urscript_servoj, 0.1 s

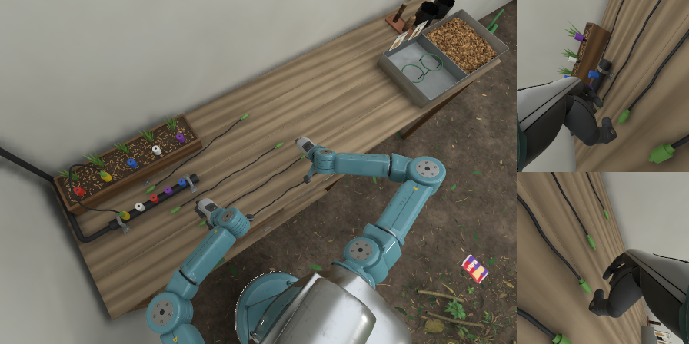R joints 57 96 -68 123 35 -62 53, 412 -525 46, -8 -40 -91, 98 -21 0, 15, tips 17 26 106, 17 67 108, 7 44 74. L joints 83 -6 -86 83 30 -102 61, 517 -57 60, 9 39 -91, -97 23 0, 14, tips 17 -26 106, 17 -67 108, 6 -44 74. Torso joints 267. Base. Camera 286 11 1047, 19 -31 -93, -75 -66 7
servoj([0.9869, 1.6718, -1.1869, 2.1501, 0.6137, -1.0892, 0.9253]) # right
rq_move(216) # right
set_thumb([0.017, 0.026, 0.106]) # right
set_index([0.017, 0.067, 0.108]) # right
set_middle([0.007, 0.044, 0.074]) # right
servoj([1.4490, -0.1016, -1.4983, 1.4530, 0.5306, -1.7716, 1.0609]) # left
rq_move(217) # left
set_thumb([0.017, -0.026, 0.106]) # left
set_index([0.017, -0.067, 0.108]) # left
set_middle([0.006, -0.044, 0.074]) # left
set_torso([0.267])
set_base([0.000, 0.000, 0.0000])

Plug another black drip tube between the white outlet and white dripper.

servoj([0.9616, 1.6517, -1.2182, 2.1218, 0.5597, -1.0504, 0.9563]) # right
set_index([0.017, 0.068, 0.108]) # right
servoj([1.4330, -0.0871, -1.5517, 1.4337, 0.5357, -1.7221, 1.0967]) # left
set_index([0.017, -0.067, 0.107]) # left
set_middle([0.006, -0.043, 0.074]) # left
set_torso([0.266])
set_base([0.000, 0.000, 0.0002])
